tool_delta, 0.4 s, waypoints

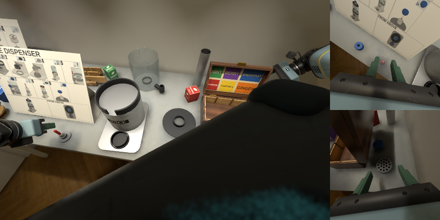R 489 473 469, -72 70 -3, -3 1 100, 72. L -439 429 210, -13 84 53, 97 0 24, 33. Base. Camera 544, 0 83 55, 100 0 0

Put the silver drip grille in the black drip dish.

R505496547499498501500 L500500500 B500500500
